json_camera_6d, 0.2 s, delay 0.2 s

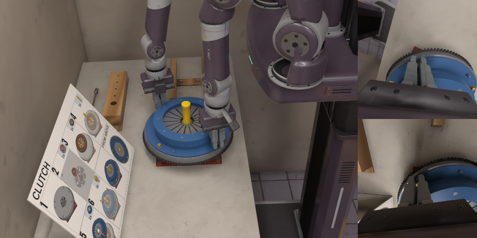R -61 -45 1503, 6 76 65, 97 -21 15, 9. L 112 68 1357, 6 75 66, -96 22 -16, 9. Base. Camera 1023, -6 -76 -65
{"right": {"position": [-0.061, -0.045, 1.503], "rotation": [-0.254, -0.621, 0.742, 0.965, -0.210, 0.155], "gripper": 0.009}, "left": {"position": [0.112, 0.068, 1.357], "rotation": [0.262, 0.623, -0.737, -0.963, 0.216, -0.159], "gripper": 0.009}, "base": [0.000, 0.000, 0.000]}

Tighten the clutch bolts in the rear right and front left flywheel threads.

{"right": {"position": [-0.066, -0.042, 1.499], "rotation": [-0.892, -0.250, 0.376, 0.448, -0.601, 0.662], "gripper": 0.024}, "left": {"position": [0.118, 0.065, 1.361], "rotation": [0.895, 0.251, -0.369, -0.443, 0.610, -0.657], "gripper": 0.024}, "base": [0.000, 0.000, 0.000]}
